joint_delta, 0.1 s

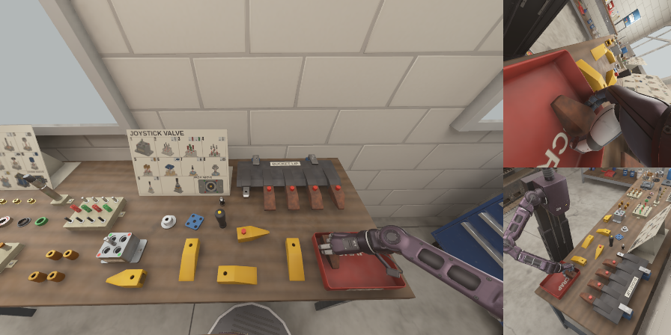R joints 49 64 -83 98 111 -42 -102, 399 -204 33, 28 9 -96, -28 96 0, 55, tips 13 5 104, 20 73 105, 5 72 105, -9 34 54, -18 33 48. Torso joints 788. Base. Camera 129 17 651, 68 17 -71, 25 -97 0

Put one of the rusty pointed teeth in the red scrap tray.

R500501500502499500501499t500500500i500501500m500500500r500500502l500500501 B500500500
